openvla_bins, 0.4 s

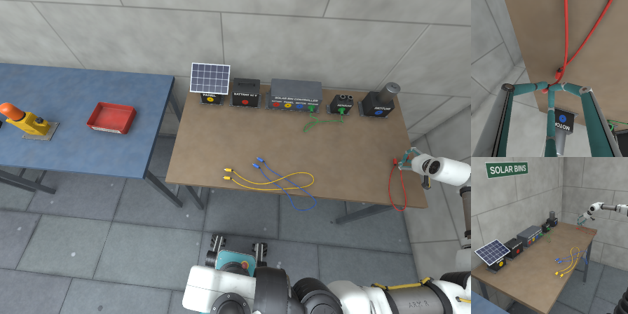R 779 12 961, 31 -11 94, -86 -47 22, 3, tips 0 -11 199, 2 4 197, -5 8 197. Base. Camera 947, -1 -42 -91

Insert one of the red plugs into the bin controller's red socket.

65 95 109 128 122 115 25 128 132 126 123 125 125 133 126 125 128 128 128
